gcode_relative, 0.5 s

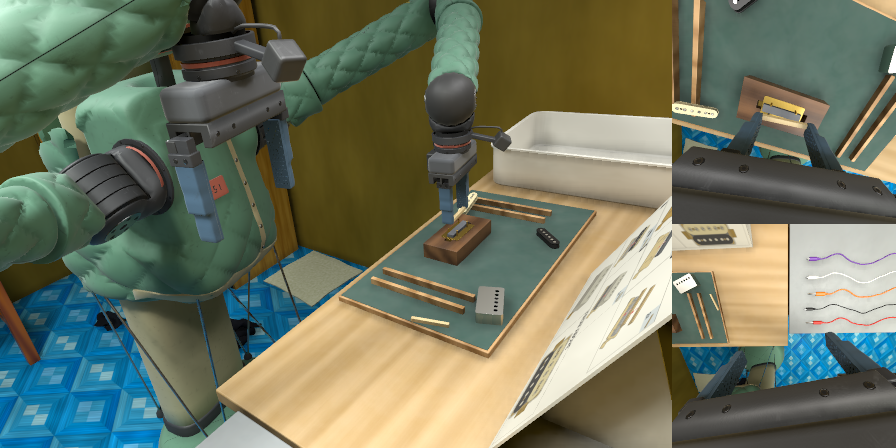R 560 -400 329, 0 0 -100, 0 -100 0, 110. L 618 89 90, 1 1 -100, -12 -99 -1, 59. Camera 866 -745 515, -47 76 -45, 88 46 -13

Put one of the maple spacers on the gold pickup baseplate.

T1 G91 G1 X0.5 Y-0.4 Z-0.4
T2 G91 G1 X-13.8 Y5.5 Z-14.5 A-0.2 B0.1 C-4.3 S48.9
